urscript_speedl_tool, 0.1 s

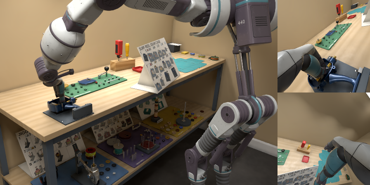R 166 17 1769, 0 100 0, -43 0 90, 119, tips 21 -14 152, 30 130 154, 6 130 155. L -363 532 1191, 15 98 10, 32 5 -95, 0, tips 22 -50 153, 25 -68 155, 8 -54 86. Base. Camera 584, 1 37 93, 100 -3 0

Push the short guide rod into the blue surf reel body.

speedl(in_tool([0.000, 0.000, 0.000, 0.00, 0.00, 0.00]), a=5) # right
rq_move(0) # right
set_thumb([0.000, 0.000, 0.000]) # right
set_index([0.000, 0.000, 0.000]) # right
set_middle([0.000, 0.000, 0.000]) # right
speedl(in_tool([0.000, 0.000, -0.004, 0.01, -0.04, 0.09]), a=5) # left
rq_move(255) # left
set_thumb([0.000, 0.000, 0.000]) # left
set_index([0.000, 0.000, 0.000]) # left
set_middle([0.000, -0.014, -0.008]) # left
set_base([0.000, 0.000, 0.00])
